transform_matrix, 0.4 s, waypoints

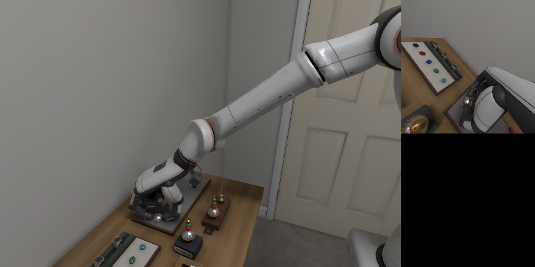R 694 86 13, 0 0 -100, 95 31 0, 11, tips 24 42 155, 25 88 157, 9 62 95, -14 57 86, -30 57 77. Camera 391 516 497, 34 -85 -39, -93 -38 1
matrix: -0.311 0.950 -0.004 0.694 0.950 0.311 0.001 0.086 0.002 -0.004 -1.000 0.013; gripper: 0.011; thumb: 0.024 0.042 0.155; index: 0.025 0.088 0.157; middle: 0.009 0.062 0.095; ring: -0.014 0.057 0.086; little: -0.030 0.057 0.077

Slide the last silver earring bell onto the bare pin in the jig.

matrix: -0.311 0.950 -0.004 0.690 0.950 0.311 0.001 0.084 0.002 -0.003 -1.000 0.038; gripper: 0.000; thumb: 0.024 0.046 0.153; index: 0.025 0.085 0.156; middle: 0.009 0.063 0.092; ring: -0.015 0.060 0.083; little: -0.030 0.057 0.076
